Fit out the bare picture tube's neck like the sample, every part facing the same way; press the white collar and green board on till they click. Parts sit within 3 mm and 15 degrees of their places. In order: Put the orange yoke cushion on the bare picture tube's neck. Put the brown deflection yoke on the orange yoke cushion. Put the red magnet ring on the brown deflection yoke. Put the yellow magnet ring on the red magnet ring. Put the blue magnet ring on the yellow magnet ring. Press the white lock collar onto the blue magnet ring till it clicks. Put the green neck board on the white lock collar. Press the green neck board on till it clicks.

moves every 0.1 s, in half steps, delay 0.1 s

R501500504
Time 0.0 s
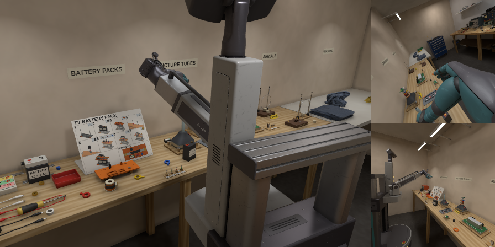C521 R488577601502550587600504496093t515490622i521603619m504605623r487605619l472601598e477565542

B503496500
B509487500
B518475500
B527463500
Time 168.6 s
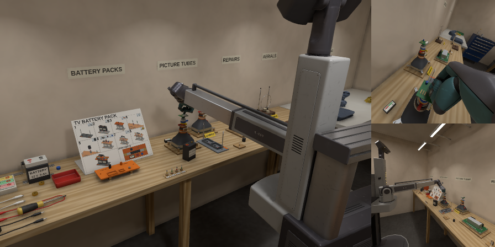C521 R500640664480594528581500559000t521545580i517554621m506536587r492531578l480532571e508596614

R535462455i501496499
R538470452i501496499
R537478455
R526486467
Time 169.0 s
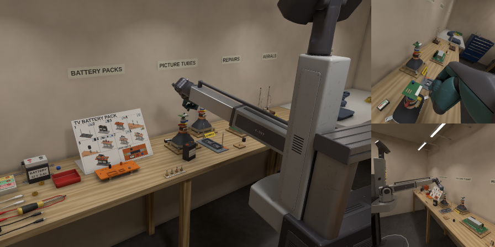C521 R507633655480594528581500559000t521545580i518550619m506536587r492531578l480532571e515591604

R516492479
R508498493
hold
hold
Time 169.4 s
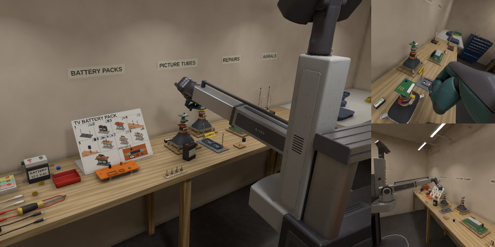C521 R509632652480594528581500559000t521545580i518550619m506536587r492531578l480532571e517590602

hold
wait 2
Rt499499507i499508502m500502504r500500501
Rt497491525i499526504m499512519r499505514l500501505
Rt495466539i501542502m498539534r497521534l497510522
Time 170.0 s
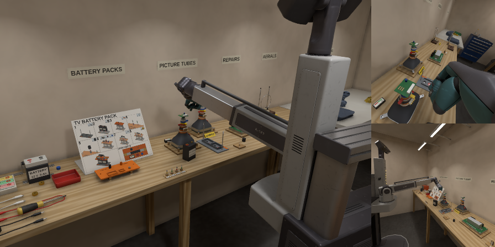C521 R509632652480594528581500559000t521544590i517560622m506539594r491532583l480532572e517590602

Rt495449533i503542498m498560530r495556540l492538533
Rt497456516i504528496m499547515r496560526l493563521
Rt498474502m500529502r499548506l495555504
Rm500514499r501525497l498531494
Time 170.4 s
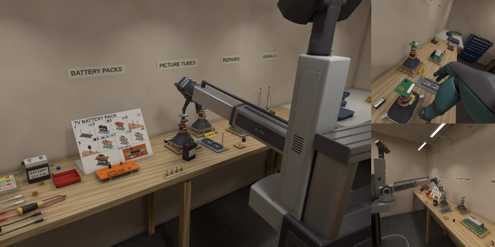C521 R509632652480594528581500559091t515493623i521602619m504597623r486594622l472590603e517590602

Rl500511496
Rt500499500
Rl500502499
hold
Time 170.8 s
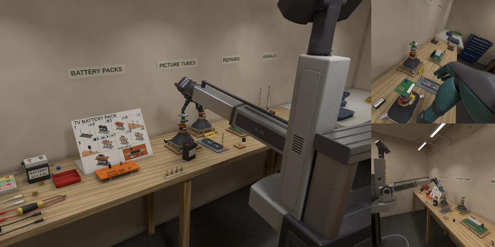C521 R509632652480594528581500559093t515490622i521603619m504605623r488605620l472601599e517590602

hold
hold
hold
hold
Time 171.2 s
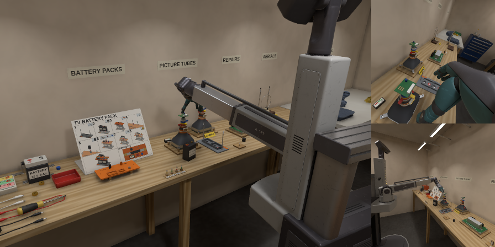C521 R509632652480594528581500559093t515490622i521603619m504605623r488605620l472602598e517590602

hold
hold
hold
hold
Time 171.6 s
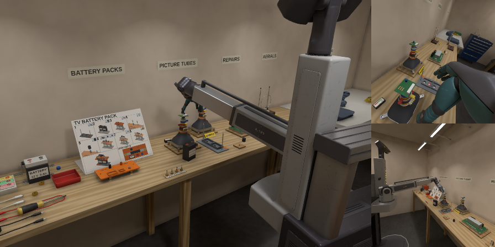C521 R509632652480594528581500559093t515490622i521603619m504605623r488605620l472602598e517590602

done
